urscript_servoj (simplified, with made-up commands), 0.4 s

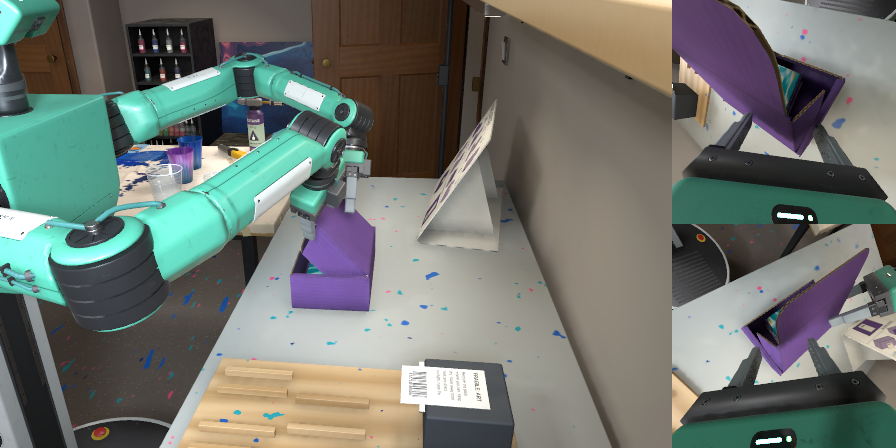R joints 94 25 -84 91 -68 71 -95, 592 34 191, -8 53 -85, 37 80 47, 68. L joints 107 51 -111 94 127 -63 43, 621 224 125, -1 -52 -85, -21 84 -51, 90. Torso joints 576. Base. Camera 748 -880 598, -12 90 -41, 99 13 -2
right: servoj([1.6474, 0.4410, -1.4609, 1.5905, -1.1949, 1.2365, -1.6582])
right: rq_move(97)
left: servoj([1.8700, 0.8975, -1.9457, 1.6393, 2.2186, -1.1076, 0.7509])
left: rq_move(45)
set_torso([0.576])
set_base([0.000, 0.000, 0.0000])

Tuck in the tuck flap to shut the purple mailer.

right: servoj([1.8129, 0.2488, -1.4819, 1.4774, -1.1409, 1.5119, -1.7129])
right: rq_move(189)
left: servoj([1.8553, 0.8215, -1.9782, 1.6009, 2.1135, -1.0982, 0.6232])
left: rq_move(46)
set_base([0.000, 0.000, -0.0003])
